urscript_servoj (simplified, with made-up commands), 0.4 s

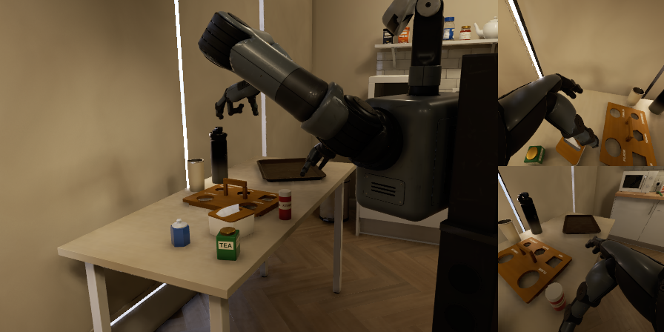R joints 66 67 -63 130 -142 94 -37, 518 -122 923, 48 31 -82, 55 -84 0, 96, tips 17 -37 107, 32 130 106, 6 131 108, -21 131 104. L joints 124 67 -98 104 -103 77 -50, 599 95 1135, 47 -33 -82, -57 -82 0, 92, tips 17 8 123, 29 -101 125, 6 -101 125, -13 -40 67. Torso joints 579. Base. Camera -413 864 1269, 76 -60 -24, -63 -78 -3
right: servoj([1.1459, 1.1642, -1.0923, 2.2608, -2.4712, 1.6407, -0.6451])
right: rq_move(0)
right: set_thumb([0.017, -0.037, 0.107])
right: set_index([0.032, 0.130, 0.106])
right: set_middle([0.006, 0.131, 0.108])
right: set_ring([-0.021, 0.131, 0.104])
left: servoj([2.1726, 1.1689, -1.7087, 1.8117, -1.7935, 1.3429, -0.8687])
left: rq_move(11)
left: set_thumb([0.017, 0.008, 0.123])
left: set_index([0.029, -0.101, 0.125])
left: set_middle([0.006, -0.101, 0.125])
left: set_ring([-0.013, -0.040, 0.067])
set_torso([0.579])
set_base([0.000, 0.000, 0.0000])

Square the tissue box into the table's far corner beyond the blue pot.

right: servoj([1.1596, 1.0807, -1.1050, 2.3126, -2.5236, 1.7622, -0.5391])
right: set_thumb([0.017, -0.037, 0.106])
right: set_middle([0.006, 0.131, 0.107])
left: servoj([2.1724, 1.1703, -1.7088, 1.8124, -1.7936, 1.3422, -0.8692])
left: rq_move(9)
left: set_thumb([0.017, 0.008, 0.124])
set_base([0.000, 0.000, 0.0001])
